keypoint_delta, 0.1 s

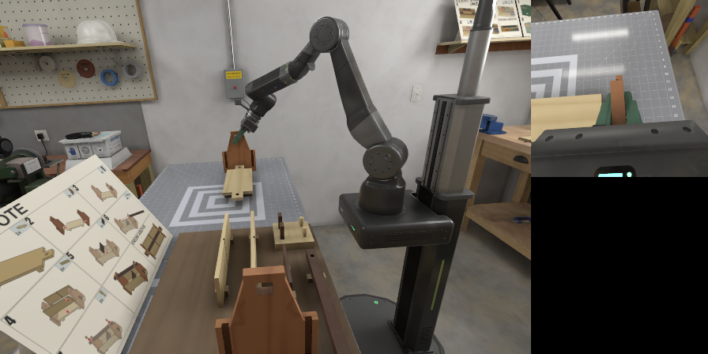R -150 305 1192, -64 77 -4, -6 0 100, 15. Base. Camera 453, -2 38 93, 100 5 0

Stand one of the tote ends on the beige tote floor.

R500500496499500515501500485 B500500500
